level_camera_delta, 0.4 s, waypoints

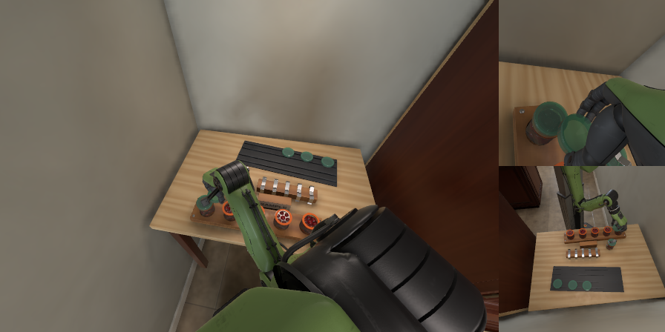R -115 568 338, 1 100 -2, -61 2 79, 52, tips 15 12 124, 24 79 125, 7 79 125, -10 43 55. Base. Camera 698, 0 77 63, 100 0 0

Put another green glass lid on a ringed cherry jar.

R504497495501500501485t501515498i499492499m500493499r500499500 B463501471
